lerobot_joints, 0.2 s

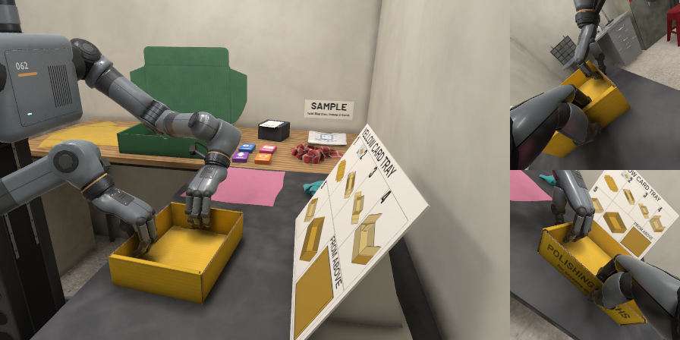R joints -11 16 -16 131 1 -80 20, 460 -223 31, 0 1 -100, 100 1 0, 0, tips 17 42 123, 24 56 124, 6 55 124, -13 54 120. L joints 46 16 -42 79 77 -71 -51, 550 -89 28, -3 -13 -99, 14 98 -13, 4, tips 16 -40 121, 25 -60 125, 6 -61 124, -14 -62 120. Torso joints 632. Base. Camera 803 -809 444, -15 92 -35, 99 16 1
{"right_j1.pos": -11.3, "right_j2.pos": 16.3, "right_j3.pos": -15.8, "right_j4.pos": 130.7, "right_j5.pos": 1.4, "right_j6.pos": -79.9, "right_j7.pos": 19.8, "right_grip.pos": 0, "right_thumb_x.pos": 17.2, "right_thumb_y.pos": 42.2, "right_thumb_z.pos": 123.5, "right_index_x.pos": 24.3, "right_index_y.pos": 56.4, "right_index_z.pos": 124.4, "right_middle_x.pos": 5.6, "right_middle_y.pos": 54.7, "right_middle_z.pos": 124.4, "right_ring_x.pos": -13.2, "right_ring_y.pos": 53.6, "right_ring_z.pos": 120.1, "left_j1.pos": 46.1, "left_j2.pos": 16.1, "left_j3.pos": -41.8, "left_j4.pos": 78.7, "left_j5.pos": 77.2, "left_j6.pos": -71.5, "left_j7.pos": -51.2, "left_grip.pos": 4, "left_thumb_x.pos": 16.4, "left_thumb_y.pos": -40.0, "left_thumb_z.pos": 121.2, "left_index_x.pos": 24.7, "left_index_y.pos": -60.4, "left_index_z.pos": 124.7, "left_middle_x.pos": 5.6, "left_middle_y.pos": -60.8, "left_middle_z.pos": 123.6, "left_ring_x.pos": -13.9, "left_ring_y.pos": -61.5, "left_ring_z.pos": 120.1, "t1.pos": 632.1, "forward.pos": 0.0, "left.pos": 0.0, "turn_left.pos": 0.0}

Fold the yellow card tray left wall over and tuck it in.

{"right_j1.pos": -11.6, "right_j2.pos": 16.4, "right_j3.pos": -15.5, "right_j4.pos": 129.9, "right_j5.pos": 1.7, "right_j6.pos": -79.6, "right_j7.pos": 19.5, "right_grip.pos": 0, "right_thumb_x.pos": 19.6, "right_thumb_y.pos": 65.6, "right_thumb_z.pos": 113.0, "right_index_x.pos": 23.4, "right_index_y.pos": 38.5, "right_index_z.pos": 116.5, "right_middle_x.pos": 5.6, "right_middle_y.pos": 46.9, "right_middle_z.pos": 121.1, "right_ring_x.pos": -13.6, "right_ring_y.pos": 52.2, "right_ring_z.pos": 119.5, "left_j1.pos": 47.1, "left_j2.pos": 16.1, "left_j3.pos": -42.8, "left_j4.pos": 77.9, "left_j5.pos": 75.8, "left_j6.pos": -72.2, "left_j7.pos": -50.0, "left_grip.pos": 0, "left_thumb_x.pos": 16.7, "left_thumb_y.pos": -51.4, "left_thumb_z.pos": 116.6, "left_index_x.pos": 23.7, "left_index_y.pos": -42.0, "left_index_z.pos": 117.4, "left_middle_x.pos": 5.6, "left_middle_y.pos": -55.1, "left_middle_z.pos": 121.5, "left_ring_x.pos": -14.1, "left_ring_y.pos": -59.6, "left_ring_z.pos": 119.3, "t1.pos": 631.6, "forward.pos": 0.0, "left.pos": 0.0, "turn_left.pos": 0.0}
